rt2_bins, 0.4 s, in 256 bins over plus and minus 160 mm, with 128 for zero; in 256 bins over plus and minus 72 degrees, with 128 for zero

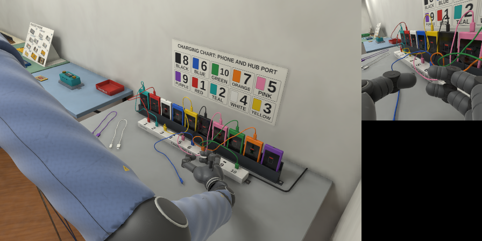R 651 -406 961, 48 87 -15, 85 -50 -16, 15, tips 0 -20 158, 15 18 160, -15 18 160. Base. Camera 35 -951 1661, 58 61 -54, 73 -69 1

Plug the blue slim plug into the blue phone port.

0 118 121 129 128 142 155 229 128 128 128 128 128 128 128 128 128 128 128 128
